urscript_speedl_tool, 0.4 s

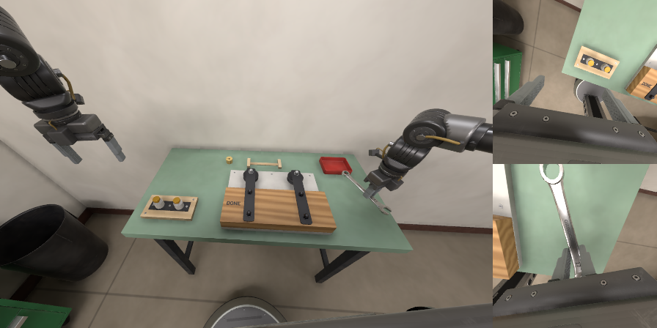R 463 511 362, 0 100 0, 94 0 34, 18. L -416 310 342, 0 100 0, 100 0 7, 110. Base. Camera 1455, 0 70 71, 100 0 0

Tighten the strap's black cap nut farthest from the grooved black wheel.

speedl(in_tool([-0.009, 0.005, 0.169, 0.00, 0.00, 0.25]), a=5) # right
rq_move(237) # right
speedl(in_tool([0.000, 0.000, 0.000, 0.00, 0.00, 0.00]), a=5) # left
rq_move(0) # left
set_base([0.000, 0.000, 0.000])
